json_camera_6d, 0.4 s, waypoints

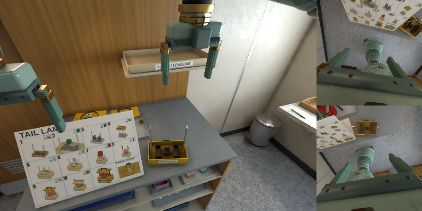R 76 -76 363, 0 82 58, 96 -17 23, 110. L -252 49 265, 0 81 59, 96 -17 23, 110. Base. Head -17 36. Camera 632, 0 -81 -58
{"right": {"position": [0.076, -0.076, 0.363], "rotation": [-0.284, -0.554, 0.783, 0.959, -0.167, 0.230], "gripper": 0.110}, "left": {"position": [-0.252, 0.049, 0.265], "rotation": [-0.285, -0.562, 0.777, 0.958, -0.168, 0.230], "gripper": 0.110}, "base": [0.000, 0.000, 0.000], "head": [-0.289, 0.621]}

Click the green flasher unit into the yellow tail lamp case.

{"right": {"position": [0.076, -0.076, 0.362], "rotation": [-0.285, -0.558, 0.779, 0.958, -0.166, 0.232], "gripper": 0.110}, "left": {"position": [-0.252, 0.049, 0.264], "rotation": [-0.286, -0.558, 0.779, 0.958, -0.166, 0.233], "gripper": 0.110}, "base": [0.002, 0.004, -0.024], "head": [-0.289, 0.621]}
